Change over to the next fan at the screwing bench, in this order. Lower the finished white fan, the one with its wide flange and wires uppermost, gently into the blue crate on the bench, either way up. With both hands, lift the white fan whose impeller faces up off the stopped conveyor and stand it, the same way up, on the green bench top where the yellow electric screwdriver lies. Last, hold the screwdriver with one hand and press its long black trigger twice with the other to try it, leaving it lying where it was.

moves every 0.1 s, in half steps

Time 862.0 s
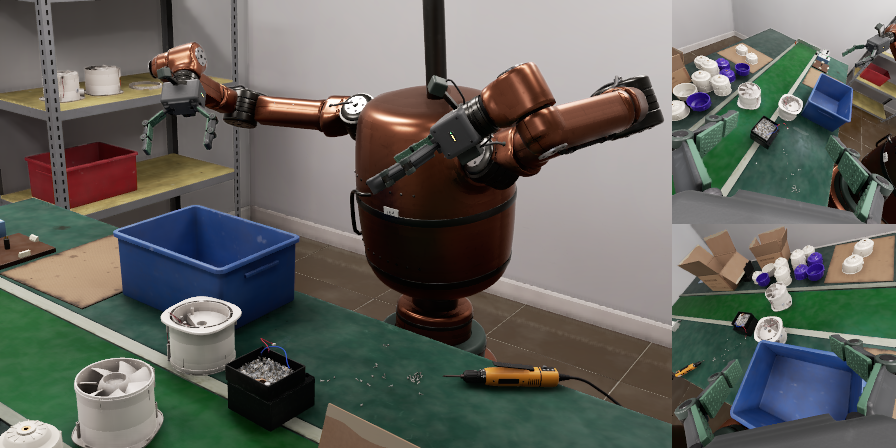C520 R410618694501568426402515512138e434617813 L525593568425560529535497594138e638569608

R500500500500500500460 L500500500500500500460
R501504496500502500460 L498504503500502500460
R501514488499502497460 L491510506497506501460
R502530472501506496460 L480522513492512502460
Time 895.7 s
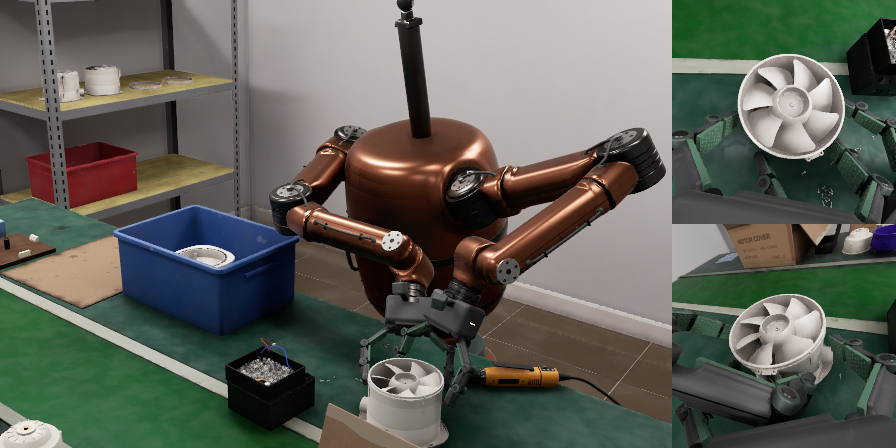C520 R540697572492556418400500510138e479649683 L547696569461587471440500580138e644596612

R501492510 L504488505
R503482521 L509478508
R504470534 L516464513
R505456551 L526446519
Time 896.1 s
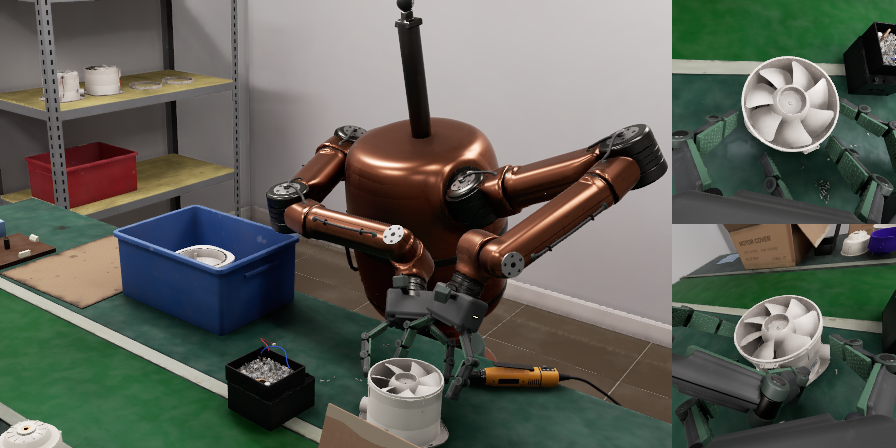C520 R540694575492556418400500510138e478648684 L548692570461587471440500580138e646594615

R507446565 L536430526
R506440574 L541420532
R507440572 L541418532e550490584
R506452559 L533434527e540498570
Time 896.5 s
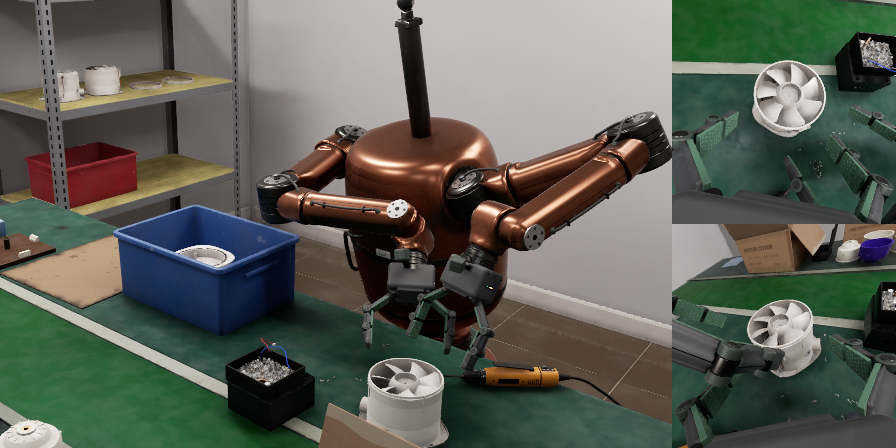C520 R541684587492556417400500509138e471643686 L555679575461587470440500580138e653591628

R504466541 L524454518e528502548
L512476511
hold
R501498503
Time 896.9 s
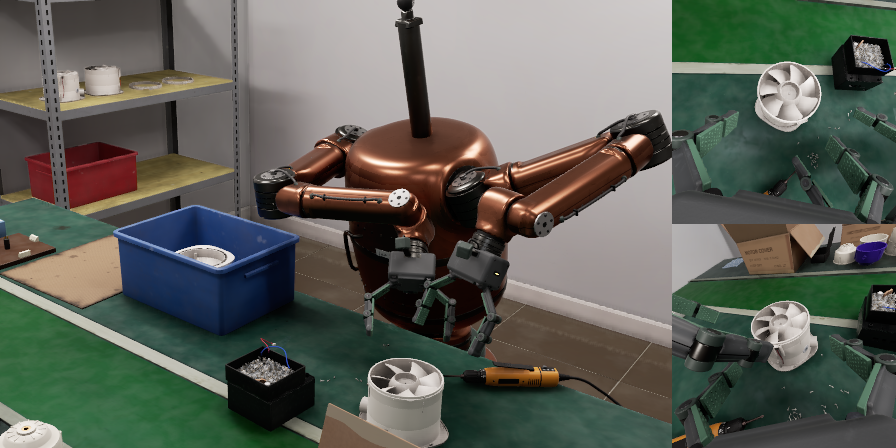C520 R542681591492556418400500510138e470641687 L557675577461587471440500580138e657591634

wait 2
R502496501 L502496501
R502484501499500502500e502498504 L502486501e492466509
R502468501e506492509 L502468501e485432512
R501448503e509484516 L503448502499500502500e482408512
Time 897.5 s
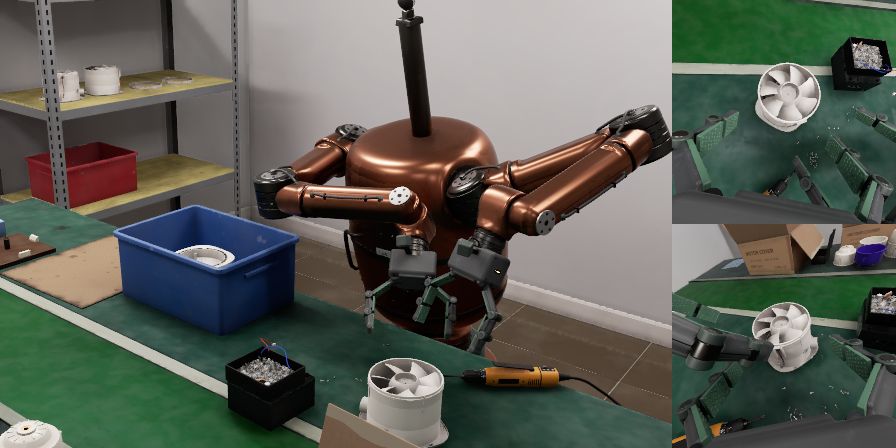C520 R542679591492556417400500509138e470640687 L557673577461587471440500580138e656587636

R501434503e511472519 L501434503e483402511
R501436503e511466519 L501436503e488410504
R499442502e509462518 L499442502e489418498
R499446502e509462518 L500444500e491424496
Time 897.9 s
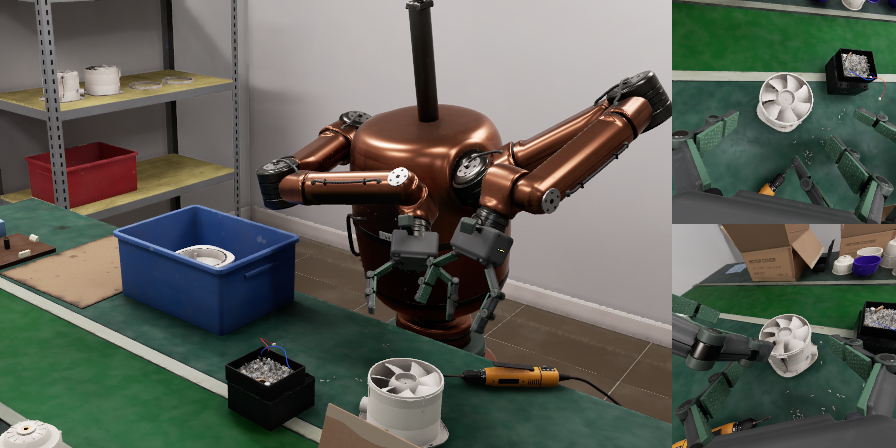C520 R542668591492556417400499510138e472635690 L558662577461587471440500580138e653571637

R500446500e511462517 L500444500e491424496
R500448500e511464517 L500448500500500500500e488426492
R498460499e509470518 L497460501e484428487
R497476501e507488514 L497478501501500498500e482444488
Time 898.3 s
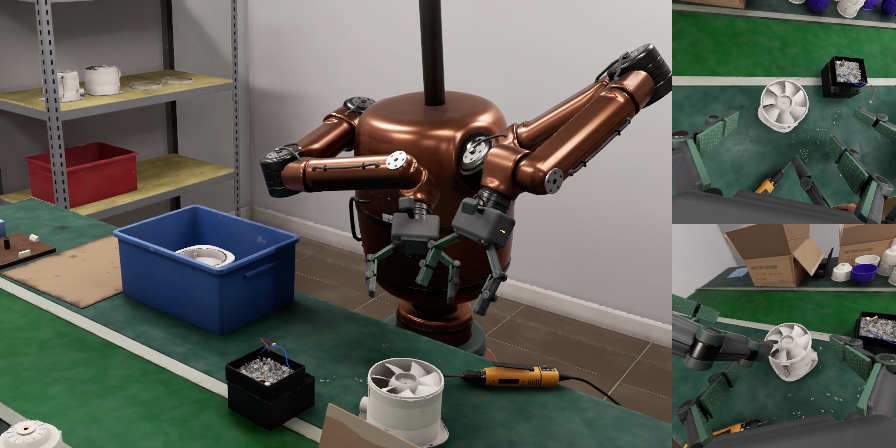C520 R542660591492556417400499510138e474629693 L557653577461587471440500580138e652558636

Le486466493
hold
R498498499 L498498499
R500498500 L500496500
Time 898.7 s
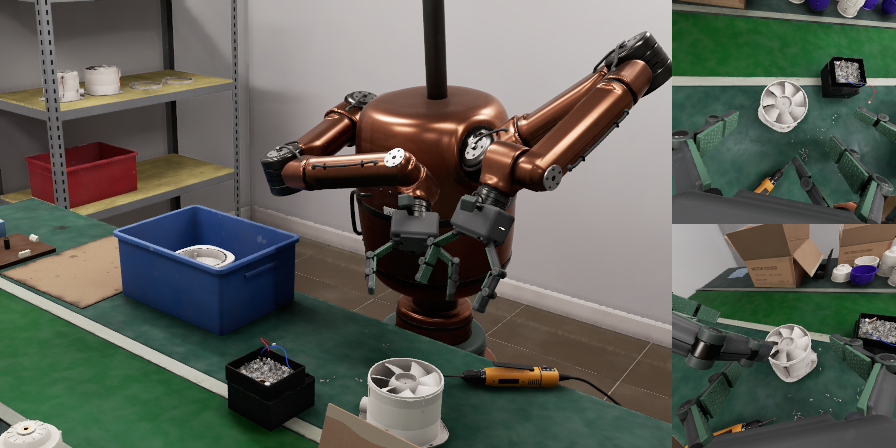C520 R542659591492556417400500510138e474628694 L557652577461588471440500580138e650554635

hold
hold
R508498506501496498460 L507498504501502498460
R519498510501490498460 L513498509503504495460
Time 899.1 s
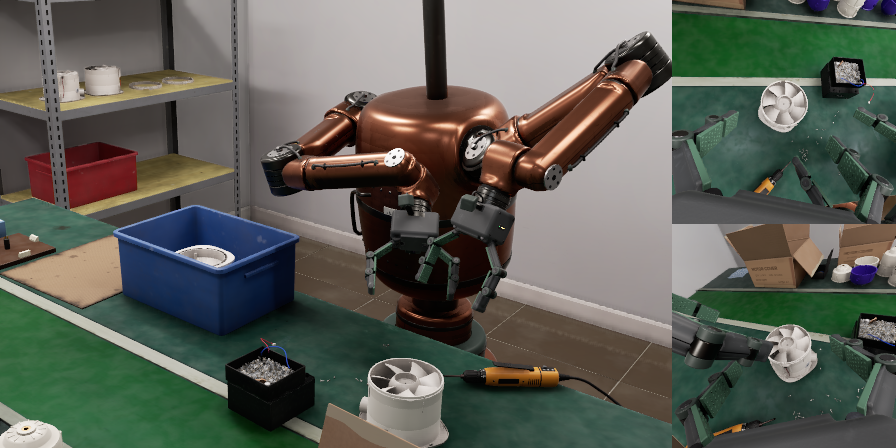C520 R542659591492556417400500509137e474629694 L557652577461588472440500580138e650554635

R540498519500482500460 L526498515506510487460
R561500528500472500460 L537500520510514481460
R579500536502464501460 L552500527515520474460
R592500542502458501460 L561500531520522470460e514514497
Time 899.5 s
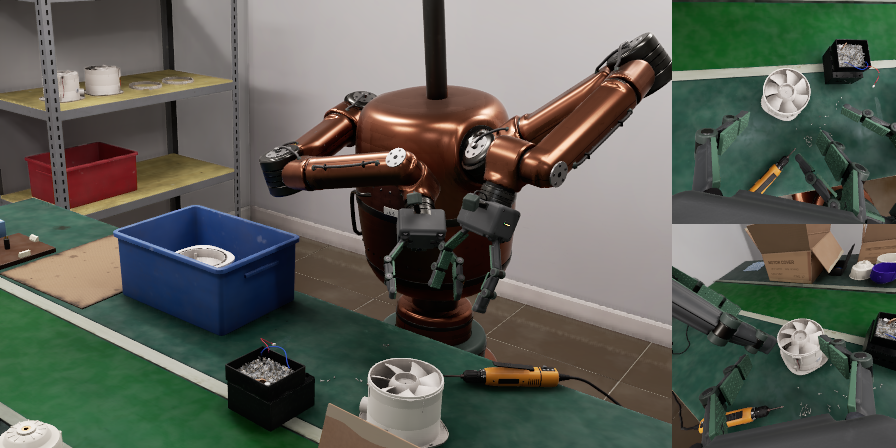C520 R551659595504556417400500495107e473629695 L563652580468592479447501585108e651555636

R599504546502454501460 L567498533522524467460e514522490
R599514546501454498460 L569500534520524466467e509518487
R594534543501458498460 L569500534520526466500
R589552543501462498460 L568500535520526466500
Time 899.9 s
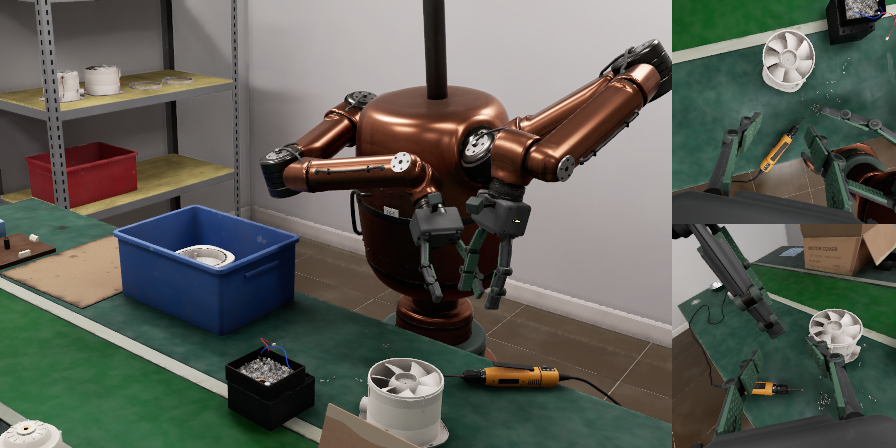C520 R567661603525557421405499470071e474630695 L574652586484599494459499591071e653557635

R585574542500464500460 L571502535522526464500
R580588539500468500460 L571508535522524464500
R569592534500472500460 L571524535520524466500
R561584528501476498460 L569542534519522467500
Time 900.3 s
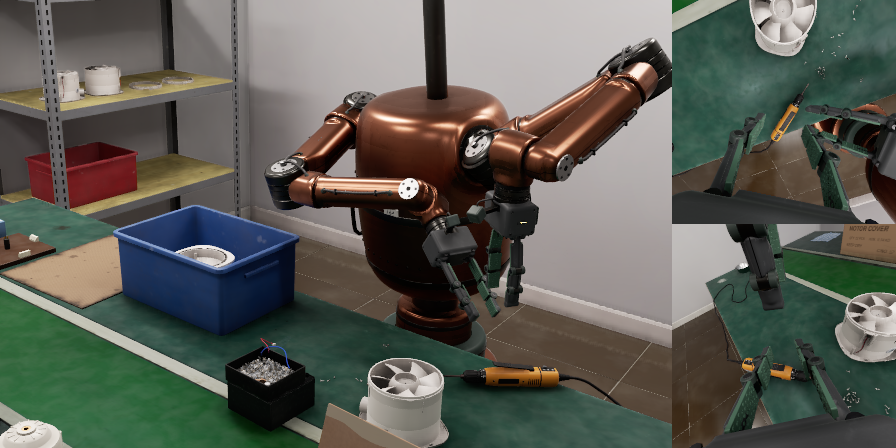C520 R581675609539557428412499452035e477638696 L586654591504600507473494596066e651556632

R547562524501482498465e516520498 L571566535518522469500
R532544517503486499500e511510498 L571584535518522469500
Re507502497 L571598535517522471500
R507510504 L571600535517522471500
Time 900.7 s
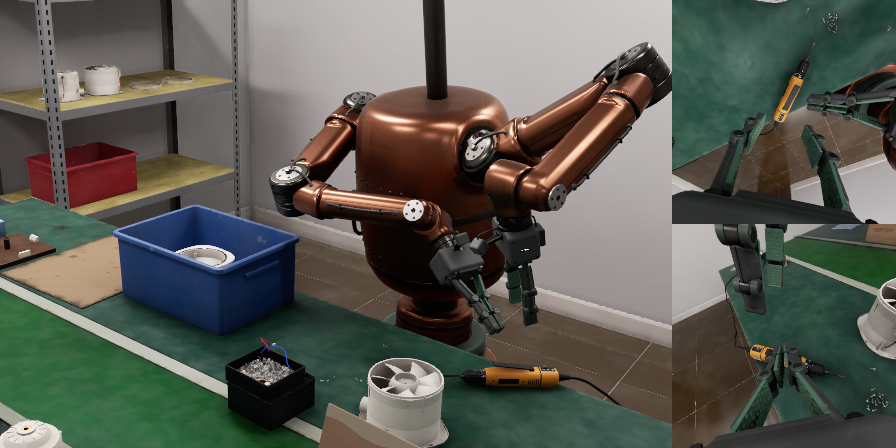C520 R588684612546557432417500444000e479641696 L598667597523596516484487598066e647559625

L566594531515520474500
L556582528513516477500
L542562520508512484500
L529542514507508490500
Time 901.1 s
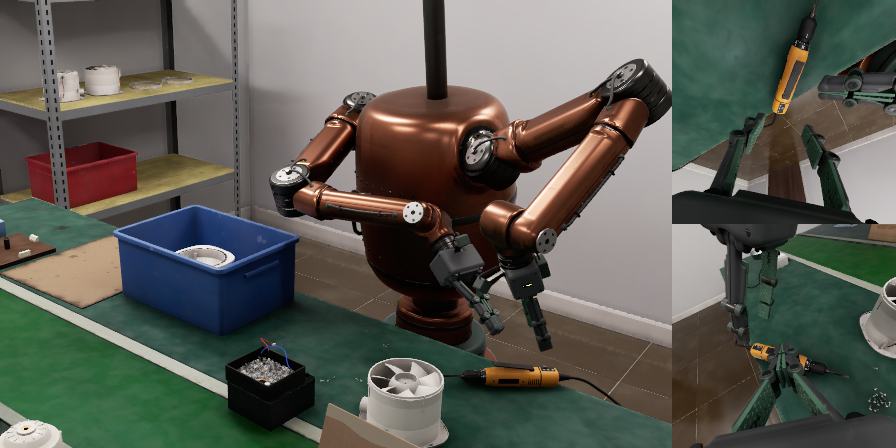C520 R588684613546558432417500444000e479641696 L608682602538590521491481598066e643565615

L516522508
L507510504502502497500
hold
hold
